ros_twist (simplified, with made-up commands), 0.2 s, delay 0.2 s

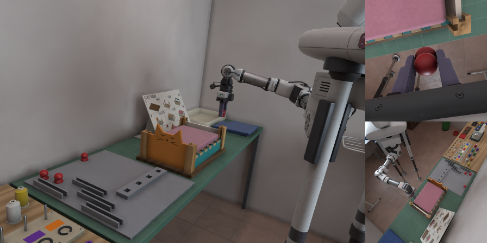R 798 47 1000, -1 1 -100, 62 -79 -1, 32. Base. Camera -351 791 1318, 88 -40 -27, -38 -92 10

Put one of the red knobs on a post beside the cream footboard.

twist: {linear: {x: 0.078, y: -0.071, z: -0.103}, angular: {x: 0.00, y: 0.00, z: 0.00}}
gripper: {position: 0.000}
cmd_vel: {linear: {x: 0.000, y: 0.000}, angular: {z: 0.00}}
